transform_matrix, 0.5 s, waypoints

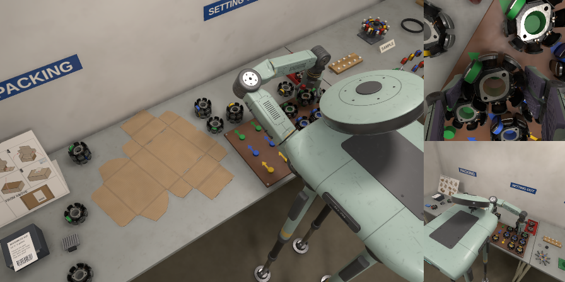R 537 -325 69, 0 0 -100, -83 -56 0, 81. Base. Camera -113 639 1225, 48 -32 -82, -55 -83 0
matrix: 0.557 -0.830 0.001 0.537 -0.830 -0.557 0.000 -0.325 0.001 0.000 -1.000 0.069; gripper: 0.081
base: 0.000 0.000 0.000

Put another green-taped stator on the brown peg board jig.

matrix: 0.559 -0.829 0.003 0.537 -0.829 -0.559 -0.001 -0.326 0.003 -0.002 -1.000 0.034; gripper: 0.072
